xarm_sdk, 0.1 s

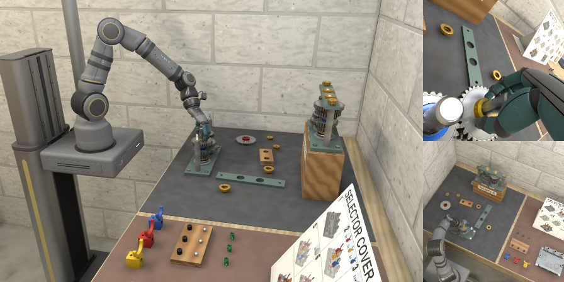R 444 99 942, 0 -1 -100, 67 -74 0, 26, tips 13 20 104, 21 58 105, 6 58 105. Base. Camera 730 -1092 1478, -19 89 -41, 98 20 0
arm.set_servo_cartesian([444.0, 99.3, 942.1, 179.7, 0.4, 41.8])
arm.set_gripper_position(274)
arm.move_thumb(12.6, 19.6, 104.4)
arm.move_index(20.7, 57.8, 105.2)
arm.move_middle(5.9, 58.5, 105.1)
base.move(0.0, 0.0, 0.0)

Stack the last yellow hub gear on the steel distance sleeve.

arm.set_servo_cartesian([444.0, 99.2, 940.8, 179.7, 0.5, 41.8])
arm.set_gripper_position(131)
arm.move_thumb(12.6, 18.6, 104.4)
arm.move_index(20.7, 56.8, 105.3)
arm.move_middle(5.9, 57.5, 105.1)
